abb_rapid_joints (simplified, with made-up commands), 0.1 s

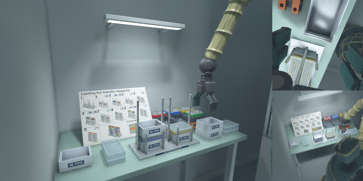R joints 157 31 -21 134 -56 -20 -45, 462 -459 178, 0 0 -100, -91 41 0, 98. Torso joints 768. Base. Camera 216 389 423, 65 -74 -18, -75 -66 0
MoveAbsJ [156.6,30.6,-21.5,133.8,-55.7,-20.2,-44.9], v10, fine, tool0;
g_MoveTo 97.5;
Set_torso [767.5];
Set_base [0.0,0.0,0.0];

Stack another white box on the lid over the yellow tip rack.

MoveAbsJ [154.2,31.7,-25.4,132.9,-58.4,-16.7,-46.0], v300, fine, tool0;
